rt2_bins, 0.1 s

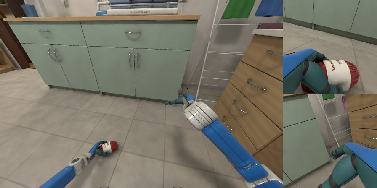R 567 -182 488, 71 46 -53, 55 -84 1, 96, tips 15 -12 123, 21 106 124, 4 106 125. L 536 262 40, 31 -73 -62, -92 -39 0, 59, tips 16 -9 125, 21 -83 125, 4 -82 126. Base. Head 0 34. Camera 140 0 818, 82 0 -57, 0 -100 0

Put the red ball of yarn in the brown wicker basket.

0 128 128 128 128 128 128 0 128 128 128 128 128 128 128 128 128 128 128 136 128 128 128 140 128 128 128 128 128 128 128 129 128 128 128 128 128 128
